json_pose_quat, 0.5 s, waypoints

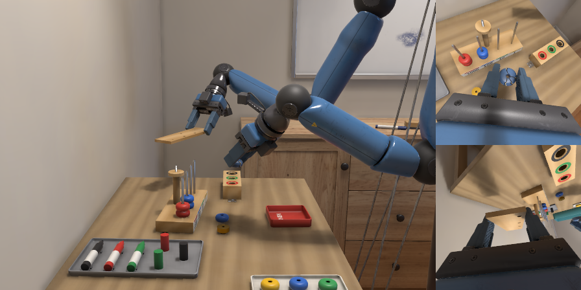R 570 -344 924, 43 55 -71, -79 62 0, 58. L 507 14 919, 46 -56 -69, -77 -64 0, 33. Base. Camera 684 1135 1213, -11 -97 -22, -99 12 0
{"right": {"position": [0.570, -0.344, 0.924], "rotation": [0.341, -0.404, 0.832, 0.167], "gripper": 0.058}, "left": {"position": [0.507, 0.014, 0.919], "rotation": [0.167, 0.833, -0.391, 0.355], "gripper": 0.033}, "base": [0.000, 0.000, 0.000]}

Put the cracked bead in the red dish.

{"right": {"gripper": 0.046}, "left": {"position": [0.390, 0.031, 0.841], "rotation": [0.176, 0.823, -0.414, 0.347], "gripper": 0.025}}
